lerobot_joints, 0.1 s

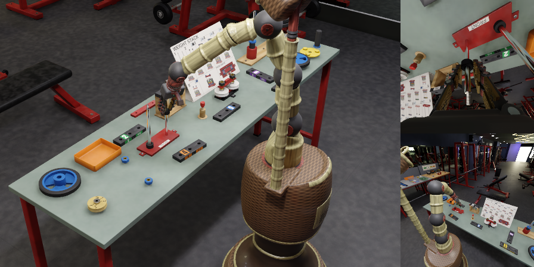R joints -24 4 9 116 -37 38 79, 563 129 159, 41 -22 -88, 47 88 0, 32. Torso joints 96. Base. Camera -687 1802 1463, 44 -69 -57, -84 -54 1
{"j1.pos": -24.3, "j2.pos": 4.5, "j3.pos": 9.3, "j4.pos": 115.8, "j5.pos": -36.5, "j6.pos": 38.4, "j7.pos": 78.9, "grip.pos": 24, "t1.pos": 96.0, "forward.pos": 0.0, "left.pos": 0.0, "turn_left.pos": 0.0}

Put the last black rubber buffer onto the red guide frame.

{"j1.pos": -24.3, "j2.pos": 6.4, "j3.pos": 13.3, "j4.pos": 116.7, "j5.pos": -42.5, "j6.pos": 33.2, "j7.pos": 86.3, "grip.pos": 18, "t1.pos": 96.0, "forward.pos": 0.0, "left.pos": 0.0, "turn_left.pos": 0.0}
